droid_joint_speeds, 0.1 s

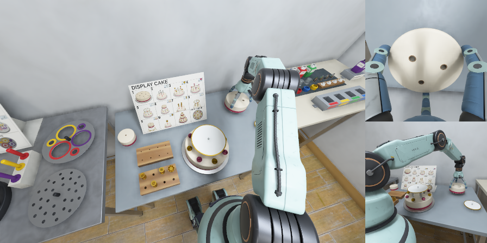R joints 29 60 50 5 62 -98, 564 -334 81, 0 0 -100, 40 92 0, 142, tips 0 -83 145, 71 41 146, -70 40 146. Torso joints 249. Base. Camera 44 190 746, 55 -15 -82, -27 -96 0

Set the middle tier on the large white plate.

[-0.10, -0.72, 1.10, 0.00, -0.41, -0.07, 0.06, 0.000, 0.000, 0.000, 0.000, 0.000, 0.000, 0.000, 0.000, 0.000, 0.000, 0.000, 0.000, 0.00]
